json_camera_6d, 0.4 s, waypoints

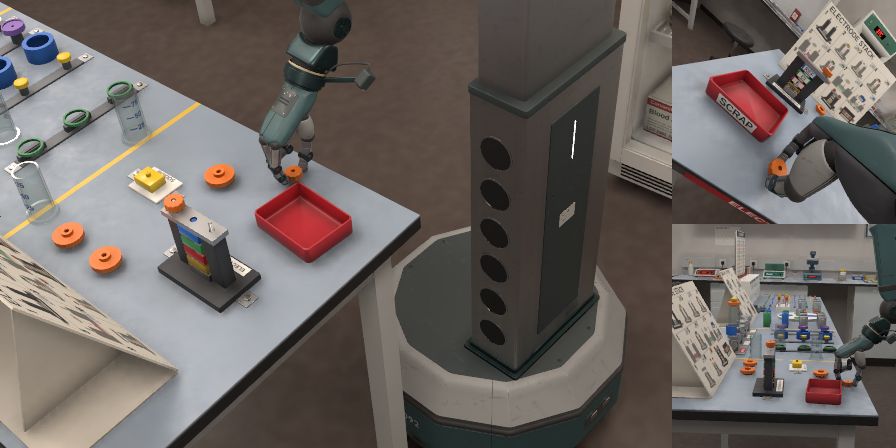R -67 -81 1471, 10 72 69, -73 52 -44, 12, tips 16 28 124, 16 64 125, 7 45 62. Base. Camera 1826, -10 -72 -69
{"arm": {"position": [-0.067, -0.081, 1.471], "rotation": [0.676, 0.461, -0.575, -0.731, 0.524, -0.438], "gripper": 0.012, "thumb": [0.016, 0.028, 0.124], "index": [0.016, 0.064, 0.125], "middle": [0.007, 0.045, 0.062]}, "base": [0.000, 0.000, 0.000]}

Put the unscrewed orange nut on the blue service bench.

{"arm": {"position": [-0.067, -0.081, 1.471], "rotation": [0.676, 0.461, -0.575, -0.731, 0.524, -0.438], "gripper": 0.014, "thumb": [0.016, 0.026, 0.124], "index": [0.016, 0.066, 0.125], "middle": [0.007, 0.045, 0.062]}, "base": [0.000, 0.000, -0.001]}
